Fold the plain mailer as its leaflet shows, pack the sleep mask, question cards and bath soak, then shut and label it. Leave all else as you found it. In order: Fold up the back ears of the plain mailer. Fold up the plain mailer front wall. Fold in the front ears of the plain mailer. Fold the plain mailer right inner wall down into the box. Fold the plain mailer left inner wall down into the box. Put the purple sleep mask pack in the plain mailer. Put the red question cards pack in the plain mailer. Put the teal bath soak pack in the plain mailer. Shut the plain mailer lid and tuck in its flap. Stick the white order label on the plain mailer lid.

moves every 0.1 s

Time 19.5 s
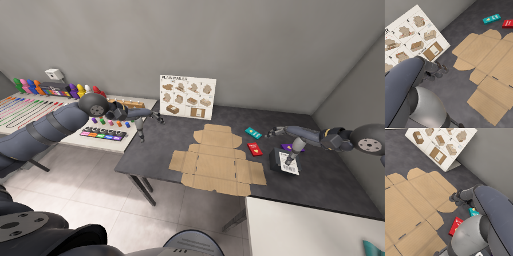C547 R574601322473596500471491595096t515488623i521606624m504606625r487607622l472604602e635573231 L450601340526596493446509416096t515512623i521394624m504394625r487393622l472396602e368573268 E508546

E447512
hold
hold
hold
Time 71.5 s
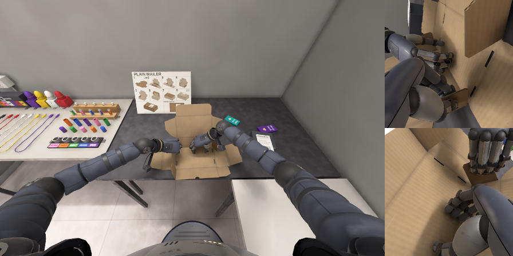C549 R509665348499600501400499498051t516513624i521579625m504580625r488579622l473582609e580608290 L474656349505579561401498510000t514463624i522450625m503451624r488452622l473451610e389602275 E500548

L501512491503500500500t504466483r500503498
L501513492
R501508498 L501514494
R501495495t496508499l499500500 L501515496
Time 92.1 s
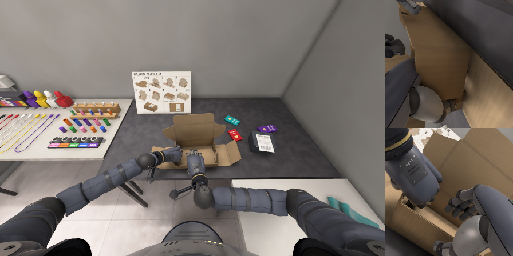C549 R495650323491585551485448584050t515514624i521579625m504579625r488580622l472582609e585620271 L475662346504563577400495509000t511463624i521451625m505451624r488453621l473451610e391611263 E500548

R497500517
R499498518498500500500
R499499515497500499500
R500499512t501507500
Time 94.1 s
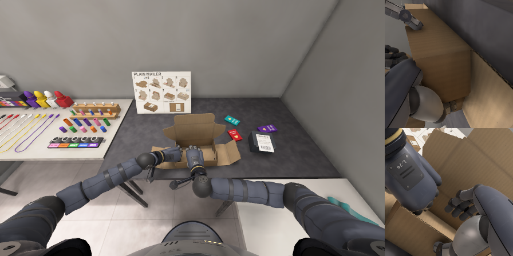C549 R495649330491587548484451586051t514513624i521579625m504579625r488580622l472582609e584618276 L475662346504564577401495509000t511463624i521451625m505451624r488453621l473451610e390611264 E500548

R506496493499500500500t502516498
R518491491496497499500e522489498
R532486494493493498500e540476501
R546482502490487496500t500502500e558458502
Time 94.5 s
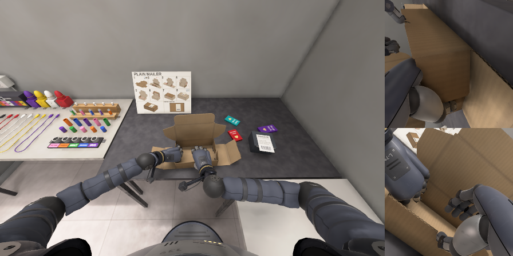C549 R504645325490591540477458588036t517528623i521579625m504579625r488580622l472582609e593613275 L475662346504563577401495509000t511463624i521451625m505451624r488453621l473451610e391611263 E500548

R553481510489481495500t499491501e567441500
R548485515490475494500t499487502 L498513499
R538490517491470493500t499489501
R529493517492471493500
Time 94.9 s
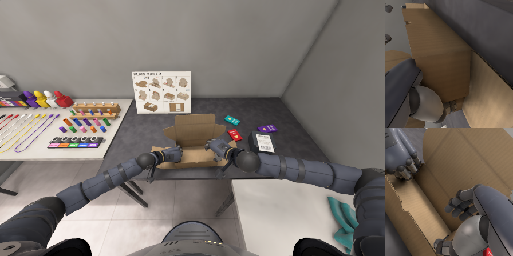C549 R523639331488596523441474577048t515516624i521579625m504579625r488580622l472582609e617587275 L475662346504563577401495509000t511463624i521451625m505451624r488453621l473451610e390611263 E500548

R524494517494473494500t500497500
R519496515495477495500
R515497513496482497500t500499500e502458514
R512498510497485497500e497460516
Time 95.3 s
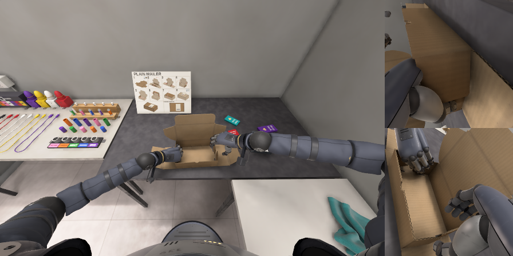C549 R530638335488598514420482558050t515514624i521579625m504579625r488580622l472582609e621568279 L475662346504564577401495509000t511463624i521451625m505451624r488453621l473451610e391611263 E500548

R512499509497486497500e493462517
R512499509497487496500e494474512
R513499512497486496500e496492506
R514499511496483496500e498507502
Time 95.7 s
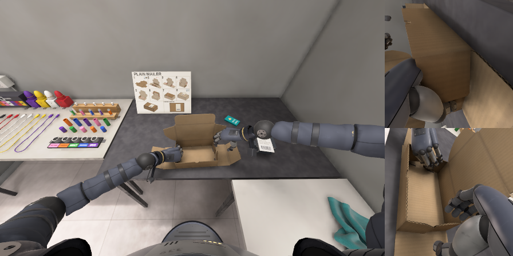C549 R537637339492599508408489539050t515514624i521579625m504579625r488580622l472582609e620557283 L475662346504564577401495509000t511463624i521451625m505451624r488453621l473451610e391611263 E500548

R515499511496481496500e498514501
R518500510497481498500e497514502
R528508510498483503500
R537516509499487508500
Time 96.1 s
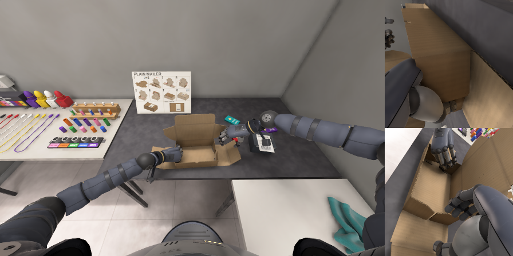C549 R547639342490599502402490514050t515514624i521579625m504579625r488580622l472582609e620563283 L476662346504563577401495509000t511463624i521451625m505451624r488453621l473451610e391611263 E500548

R537519506500493511500
R528517503501497510500
R514511502501499506500
R503504502
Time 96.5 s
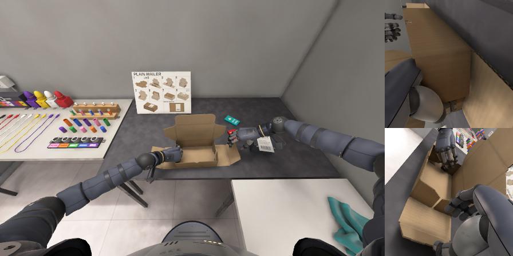C549 R556644343477597502403477510050t515514624i521579625m504579625r488580622l472582609e621572278 L475662346504564577401495509000t511463624i521451625m505451624r488453621l473451610e390611263 E500548

hold
hold
R499515503500500501500t500496500i500504500m500504500r500504500l500503500
R498528504500500503500e491515507
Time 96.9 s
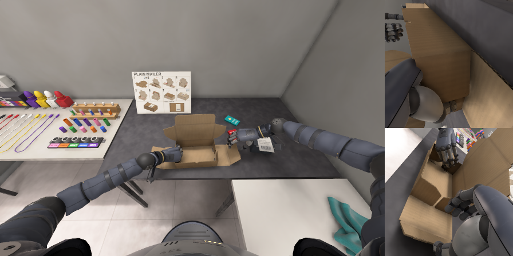C549 R556648344476597502403476509054t515512624i521581625m504582625r488582622l472584609e620573279 L475662346504563577401495509000t511463624i521451625m505451624r488453621l473451610e391611263 E500548

R497535503500499505500l500503500
R496533503501499508500
R490526502502500517500l500501500e485542494
R485517501502500524500e480551489
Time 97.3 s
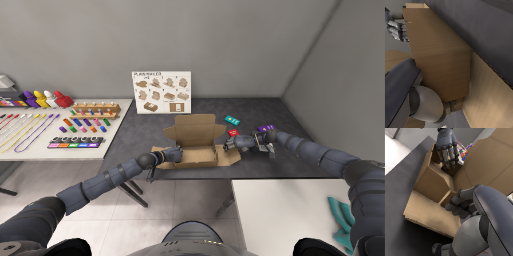C549 R553658344463593503408463508058t515510624i521583625m504583625r488584622l472586609e615585279 L475662346504564577401495509000t511463624i521451625m505451624r488453621l473451610e391611263 E500548

R483510498501500519500e483539490
R482501499501501510500e491521493
R484489501e500507494
R488481501500500500500e505500494
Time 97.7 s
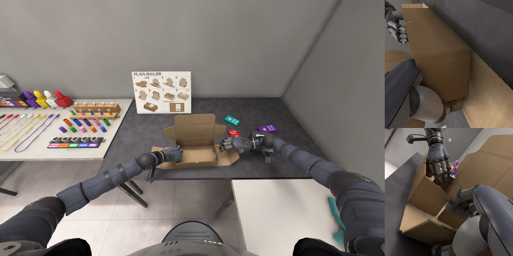C549 R546657343446584505416446508061t515507624i521583625m504583625r488584622l472586609e610596276 L475662346504563577401495509000t511463624i521451625m505451624r488453621l473451610e391611263 E500548

R488476501499500498500e507496495
R483476501499500496500t500504500
R478476501499499493500t501506500
R473477501499499489500t501507500
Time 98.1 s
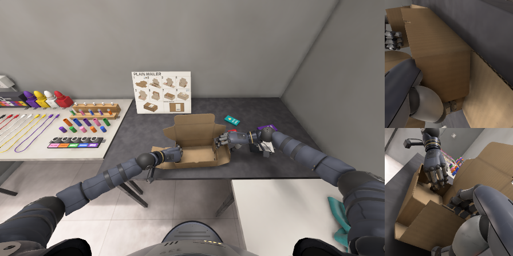C549 R539647343453588504412453508062t515506624i521583625m504583625r488584622l472586609e613593275 L475662346504563577401495509000t511463624i521451625m505451624r488453621l473451610e390611263 E500548

R469480501498500485500t501508500
R466483501498500483500t501508500
R463488501499500483500e490476528
R462493501499500485500t500505501
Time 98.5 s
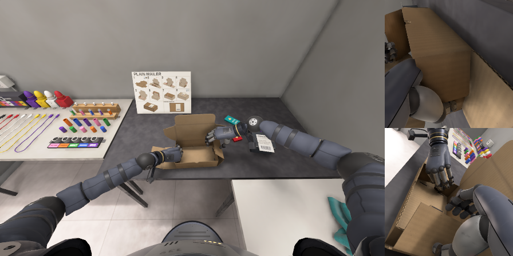C549 R527641343474596502404474508057t515511624i521583625m504583625r488584622l472586609e612583284 L475662346504563577401495509000t511463624i521451625m505451624r488453621l473451610e390611263 E500548

R462498500498500488500
R463503500499500491500
R470510500499501494500
R478514500499501496500
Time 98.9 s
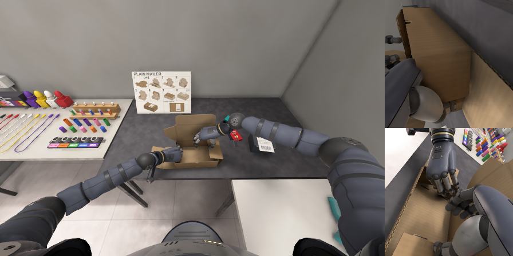C549 R513642342488599501401488509055t515513625i521583625m504583625r488584622l472586609e603580295 L475662346504564577401495509000t511463624i521451625m505451624r488453621l473451610e391611263 E500548

R489511501500500498500t501501499
R499503502t501500499
R517489503500500505500t500497499e516497489
R535478503500500511500e531496476
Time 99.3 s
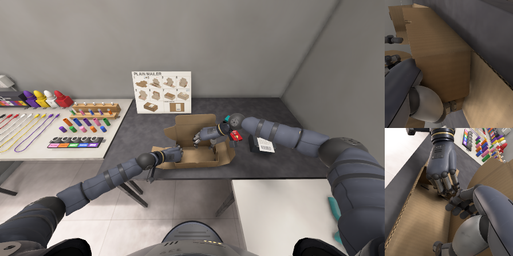C549 R515641342485599501401485509056t515513624i521583625m504583625r488584622l472586609e603580294 L476662346504563577401495509000t511463624i521451625m505451624r488453621l473451610e391611263 E500548

R552477500501499515500t499497500e539501463
R562483496501497516500e537505457
R566491498501497515500e530504460
R566498502500498512500e521502469
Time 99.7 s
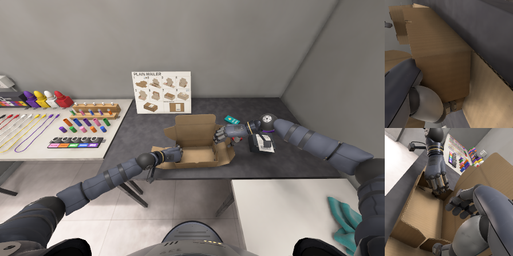C549 R540634341464593502407464505058t515510624i521583625m504583625r488584622l472586609e617581278 L475662346504563577401495509000t511463624i521451625m505451624r488453621l473451610e390611263 E500548

R565506504500499510500e513504478
R562513505500500508500e507505485
R552518504500500506500
R537520503500500504500
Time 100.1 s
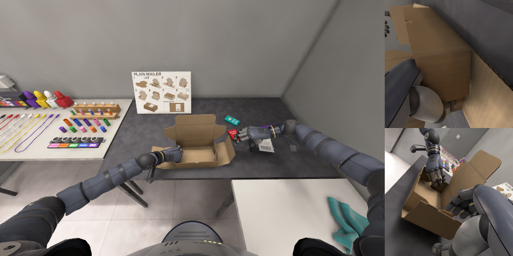C549 R562638342454589503411454505058t515510624i521583625m504583625r488584622l472586609e621583271 L475662346504564577401495509000t511463624i521451625m505451624r488453621l473451610e390611263 E500548

R518514502
hold
hold
R499501502
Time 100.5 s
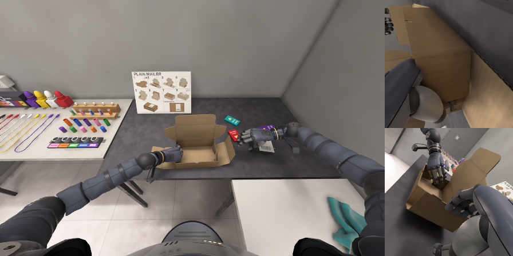C549 R567641342453588503412453505058t515510624i521583625m504583625r488584622l472586609e621585271 L475662346504563577401495509000t511463624i521451625m505451624r488453621l473451610e391611263 E500548

R498503502t500505500i500495500m500496500r500496500l500495500
R488512501499499500500t500506500m500495500r500495500
R476520500499497501500i500495500m500495500r500495500l500495500
R467515500500497503500i500498500m500499500r500496500l500497500
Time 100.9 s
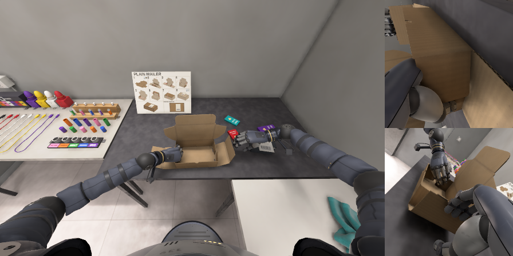C549 R560646342452588501412452503047t515516624i521578625m504578625r488579622l472580609e618588273 L475662346504564577401495509000t511463624i521451625m505451624r488453621l473451610e390611263 E500548

R462504500500499506500t501512499i500494500m500497500e492509505
R461498500500500509500t500502500i500499500m500499500e492511502
R462497500500500511500t501509499i500494499m500495499e488520499
R464499500500500513500t500495501i500502500m500499500e482528496
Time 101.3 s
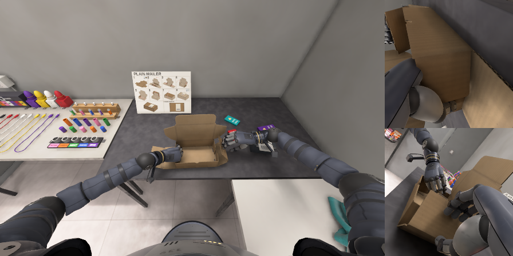C549 R544645341440580501420440502035t516523624i521572625m504575625r488577622l473579609e614593274 L475661346504564577401495509000t511463624i521451625m505451624r488452621l473451610e390611263 E500548

R465501500500500514500e478532495
R468505500500500513500i500505501e476531496
R471507500500500509500i500504501m500501500
R477508501500501494500 L497513499
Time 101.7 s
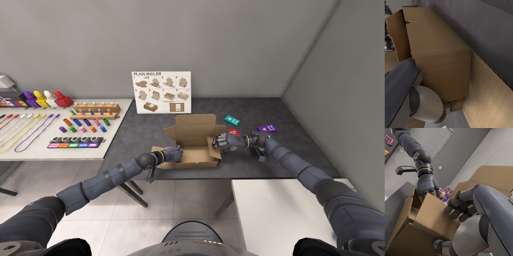C549 R530646340429571501429429502047t515515625i521578626m504576625r488577622l473579609e605605273 L475662346504563577401495509000t510463624i521451625m505451624r488452621l473451610e390611263 E500548

R482507501500500479500i500499500
R486506501499500470500t500503499
R487508501499500467500
R489509501499500467500t500504500e503468526
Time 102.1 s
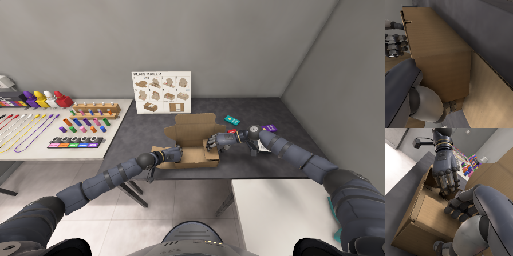C549 R526649340465594501406465502047t514514624i521577626m504576625r488577622l473579609e608597278 L475662346504563577401495509000t510463624i521451625m505451624r488452621l473451610e390611263 E500548

R491510501499500468500t501503500i500499500r500497500l500498500e495469531
R494510501499500471500t501507499i500496499m500499500r500494500l500494500
R496510501499500477500t501512499i500494499m500498500
R498507501499500486500t501512499
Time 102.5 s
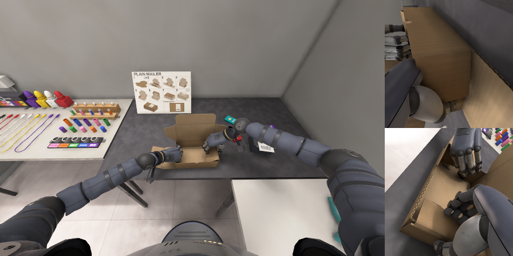C549 R526652340499600500400499502043t514516624i521573625m504575625r488572622l473574609e605587289 L475662346504563577401495509000t510463624i521451625m505451624r488452621l473451610e391611263 E500548

Rt501510499m500498500r500498500l500498500
Rt501506499m500499500
Rt501504500i500501500
Rt501502500i500502500m500500501
R500503502501500500500t501505500i500501500m500499500
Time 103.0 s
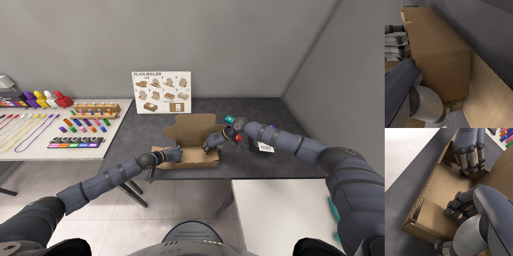C549 R526653340503600500400503502042t514516624i521572625m504575625r488570622l473572609e604586291 L475662346504563577401495509000t510463624i521451625m505451624r488452621l473451610e390611263 E500548

R502506504507498502500t501517497i500494499m500497499r500498499
R505510507513496504500t502529493i500487497m500493498r500497499
R506511510516495505500t503535490i499484496m500492498r500497499
R505511510517495505500t501529491
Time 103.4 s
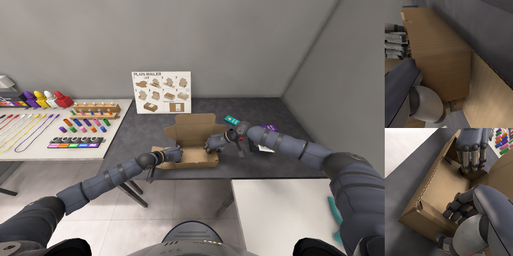C549 R527655342499599512400500499027t516526623i521566624m504570624r488568621l473572609e607588286 L475662346504563577401495509000t510463624i521451625m505451624r488452621l473451610e390611263 E500548

R502512508515495504500t501525491i499486496m500493499r500497500l500495500
R500512508513495503500t500521492i500488496m500493499l500494500
R500513508512496501500i500487497r500497500l500494500
R501514507511496500500t500520493i500486497m500496500r500497499l500496500
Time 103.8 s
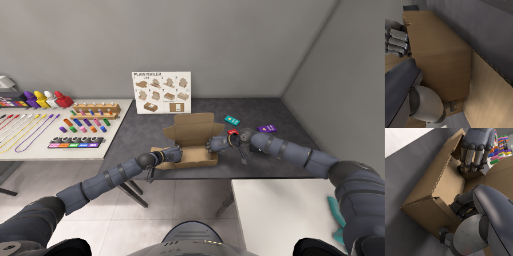C549 R529658346492594535401495490011t517535621i521561623m504561622r488564621l473566609e610591282 L475662346504563577400495509000t511463624i521450625m505451624r488453621l473451610e390611264 E500548

R502514508509497499500t502523491i500488497l500497500
R502514508507498499500t502525490i499486495m500496499r500498500l500497500 L498513499
R502513507506498498500i499485495m500495499l500497500 L498511500500501500500
R502513507505498498500 L499508500501501500500
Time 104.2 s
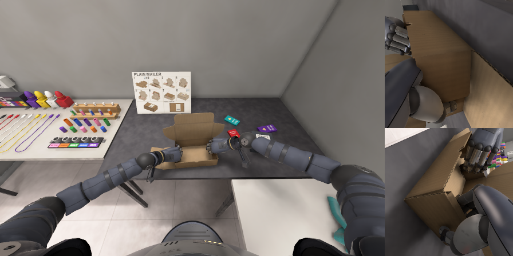C549 R529659347491589545401497486007t516538621i520561624m504560623r488562620l473562609e610592280 L475662346504563577400495508000t511463624i521450625m505451624r488453621l473451610e390611264 E500548

Rr500498500 L500506501502501500500
L501504502503501500500
L500501502504501500500
Rr500498500 L500500502
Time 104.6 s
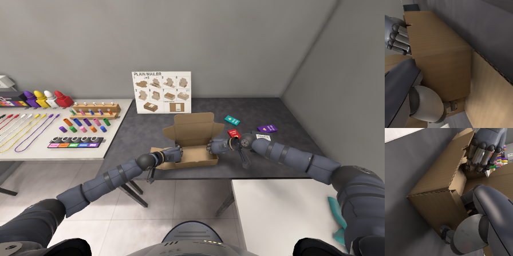C549 R530660347491588547401498485005t516540620i520560624m504560623r488560621l473561609e611593279 L475661346503561579400495508000t513463624i521450626m505451624r488453621l473451610e391612262 E500548

R501508503 L501500503503501500500
hold
Rt503522490i500484494m501494498r500498499l500498500 L501500502
hold
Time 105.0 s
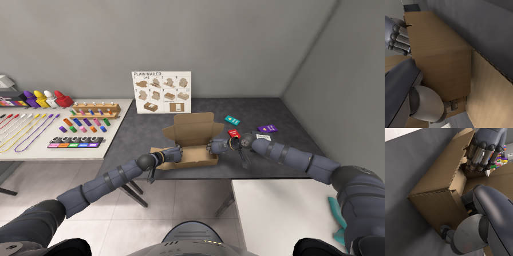C549 R530660347491588547401498485004t516540620i521559624m504559623r488559621l473561609e611593279 L475661346503561580400495508000t514463624i521449626m506451624r488453621l473451610e391612261 E500548

hold
hold
Lt504466483
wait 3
Lt503466483
hold
hold
R501509501507500499500t503519492i499487496m500495499r500499500l500499500
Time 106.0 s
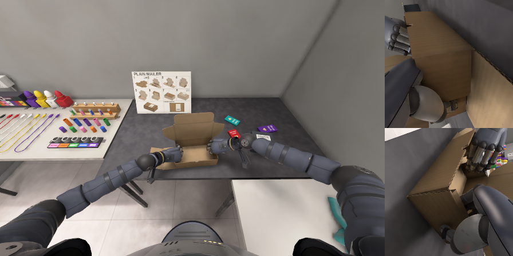C549 R530660347491588547401498485003t516540620i522558624m504559623r488559620l473559609e611593279 L476661346504560580400495508000t513463624i521449626m506451624r488453621l473451610e391612261 E500548

R502510501515500500500t503516493i499489496m500496499
R502511500517500500500t502515495i499489497m500497499 L500501501t502466483
R502511501515500500500t501513495i499490497
R502511502513500500500t501513496
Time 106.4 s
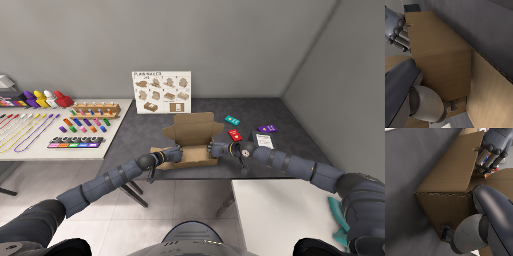C549 R530661348490575565401500485004t516540621i521559624m504559623r488559621l473559609e613595274 L475661346504560580400495508000t513463624i521449626m506451624r488453621l473451610e391612261 E500548

R502512502512500500500i499491497m500498500
R503513502512500499500t502512496
R504516502512500499500 L501501501
R504518502m500498499 Lt501466483
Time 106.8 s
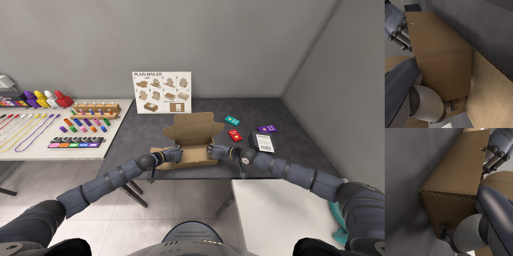C549 R530661349490565576401502486005t517539622i521558624m504559624r488559621l473559609e613600270 L476660347504559580400495508000t513463624i521449626m506451624r488453621l473451610e392613262 E500548

Rt500512495
hold
Ri500492497
Rt501512496
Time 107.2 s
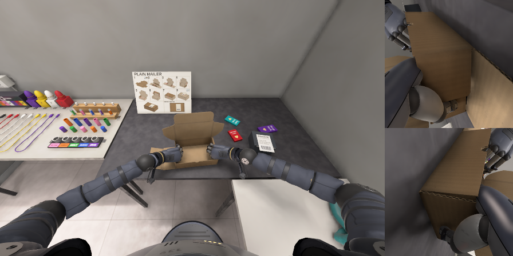C549 R530661349491565575401502486005t516539622i521558624m504559624r488559621l473559609e613600269 L476661346504560580400495508000t513463624i521449626m505451624r488453621l473451610e392613261 E500548

hold
Rt501516494i499490497m500497499r500499500 Lt500474489i498517493m500505497
R505515501t502523489i499486494m500495498r500498500 Lt500491497i499506498m500502499r500501500
R504513501t502524489 L502501503t500501500i500499500m500499500r500499500l500499500
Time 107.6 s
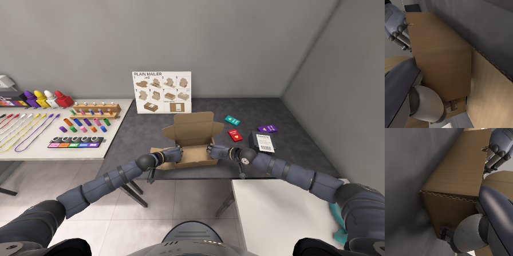C549 R530661349491565575401502486004t516539622i522558625m504559624r488558621l473559609e613600269 L476660346504560580400495508000t513464624i521449626m506451625r488453621l473451610e392613261 E500548

Rt503526487i498483493m500493497r500497499l500498500 L501500503t500502500i501496501m500498500r500498500l500497500
L501498502499500500500t500502499m500496500r500496500l500496500
L500488500492498498500t499502499i500496500m500495500r500495500l500495500
L499477498483495496500t501510499i500487498m500488500r500484501l500485500
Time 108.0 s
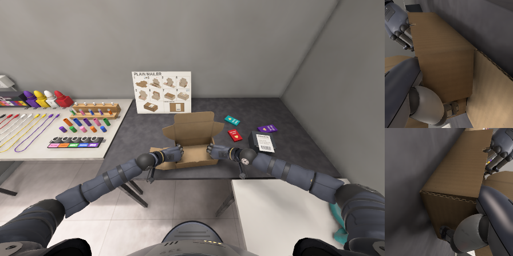C549 R529661349491565575401502486004t516539622i520558625m503558624r487558621l473557609e613600269 L476659346504561579400496508004t513467624i521448626m506448625r488451621l473448610e391611262 E500548

R503512502506499500500 L498468496475492494500t502519500i500476500m499484501r500475501l500479500
R504512502 L497465494470491492500t502523501i500472499m499475501r500474501l499478501
L490467495468491492500t501514501m499482501l498480500
L481473496467491491500m499486500r500489500l500487499
